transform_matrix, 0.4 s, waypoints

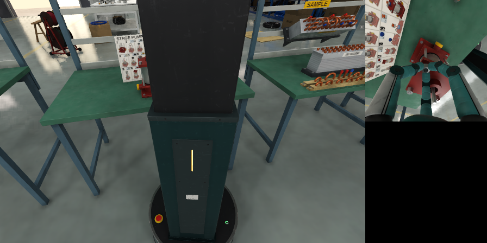R 537 229 993, -3 1 -100, -97 -24 3, 12, tips 0 -15 152, 12 7 152, -13 7 152. Base. Camera -544 -9 1328, 78 7 -62, 7 -100 -3
matrix: 0.242 -0.970 -0.029 0.537 -0.970 -0.242 0.014 0.229 -0.021 0.025 -0.999 0.993; gripper: 0.012; thumb: 0.000 -0.015 0.152; index: 0.012 0.007 0.152; middle: -0.013 0.007 0.152
base: 0.000 0.000 0.000

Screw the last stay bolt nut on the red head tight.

matrix: -0.323 -0.946 -0.027 0.537 -0.946 0.323 0.029 0.229 -0.019 0.035 -0.999 0.993; gripper: 0.000; thumb: 0.000 -0.006 0.148; index: 0.001 0.000 0.146; middle: -0.002 0.001 0.147
base: 0.000 0.000 0.001
